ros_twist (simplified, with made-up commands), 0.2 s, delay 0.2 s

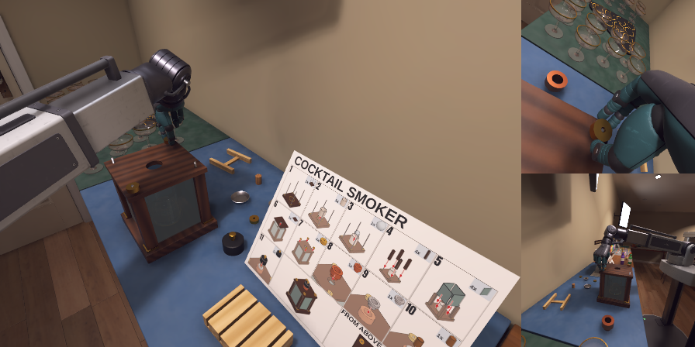R 674 214 1082, 0 -1 -100, 41 91 -1, 23, tips 15 26 122, 24 66 123, 6 64 123, -9 31 78, -18 32 70. Base. Camera 251 -439 1457, 65 52 -56, 61 -79 -2

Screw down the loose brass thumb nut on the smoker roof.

twist: {linear: {x: -0.001, y: -0.004, z: 0.001}, angular: {x: 0.00, y: -0.01, z: -2.04}}
gripper: {position: 0.005}
thumb: {thumb_x: 0.000, thumb_y: 0.000, thumb_z: 0.000}
index: {index_x: -0.002, index_y: -0.012, index_z: -0.002}
middle: {middle_x: 0.002, middle_y: -0.005, middle_z: 0.001}
ring: {ring_x: 0.001, ring_y: -0.004, ring_z: -0.014}
little: {little_x: 0.007, little_y: 0.000, little_z: -0.018}
cmd_vel: {linear: {x: 0.000, y: 0.000}, angular: {z: 0.00}}
